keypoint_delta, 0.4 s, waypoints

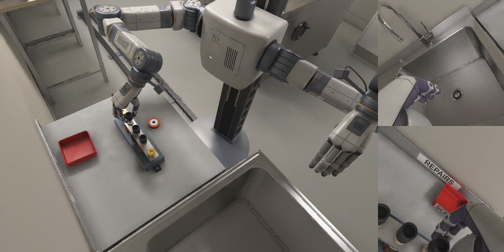R -181 713 546, 0 100 0, -82 0 -58, 18, tips 16 29 124, 24 62 126, 5 61 125, -10 42 56, -22 42 51. L 394 562 331, 0 100 0, 67 0 74, 96, tips 15 12 123, 21 -106 124, 4 -106 125, -13 -107 122, -28 -104 102. Base. Camera 1673, 4 81 58, 100 -5 0

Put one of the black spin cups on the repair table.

R483495488488500492513500509t501516495i498488496m501495498r499500500l500500500 L500500500 B500500500
